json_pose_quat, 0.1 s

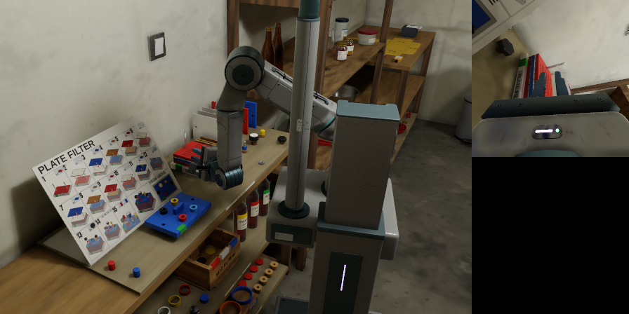R 171 520 118, 69 72 -11, 24 -9 97, 18. Base. Camera -1087 78 833, 85 20 -48, 23 -97 0
{"arm": {"position": [0.171, 0.520, 0.118], "rotation": [0.174, 0.357, 0.652, 0.646], "gripper": 0.018}, "base": [0.000, 0.000, 0.000]}

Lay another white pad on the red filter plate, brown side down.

{"arm": {"position": [0.181, 0.506, 0.142], "rotation": [0.097, 0.381, 0.645, 0.655]}}
